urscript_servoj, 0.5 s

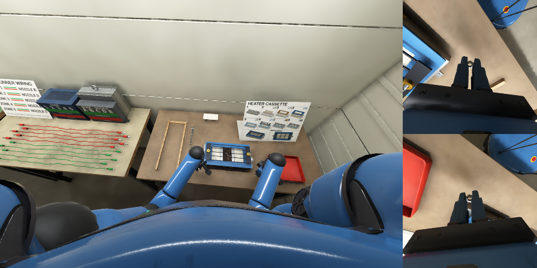R joints 35 -13 111 0 -98 -67, 304 -374 72, 0 0 -100, -53 85 0, 12. L joints -37 0 98 0 -98 65, 365 -2 72, 0 0 -100, -47 88 0, 12. Torso joints 845. Base. Camera 98 -4 897, 53 -4 -85, -7 -100 0
servoj([0.6150, -0.2258, 1.9367, 0.0010, -1.7111, -1.1756]) # right
rq_move(222) # right
servoj([-0.6509, 0.0062, 1.7079, 0.0031, -1.7126, 1.1374]) # left
rq_move(222) # left
set_torso([0.845])
set_base([0.000, 0.000, 0.0000])

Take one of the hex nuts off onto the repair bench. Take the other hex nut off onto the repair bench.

servoj([0.6332, -0.2299, 1.7732, 0.0016, -1.5437, -0.4851]) # right
rq_move(238) # right
servoj([-0.6552, -0.0041, 1.5501, 0.0009, -1.5442, 0.5061]) # left
rq_move(238) # left
set_base([0.000, 0.000, -0.0001])
